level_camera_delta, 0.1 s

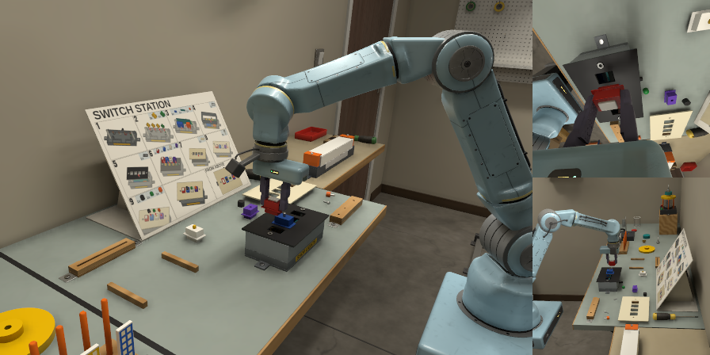R 18 317 737, -1 100 0, -86 -1 51, 33. Camera 437, 2 34 94, 100 -5 0

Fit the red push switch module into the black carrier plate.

R506522491500500500468
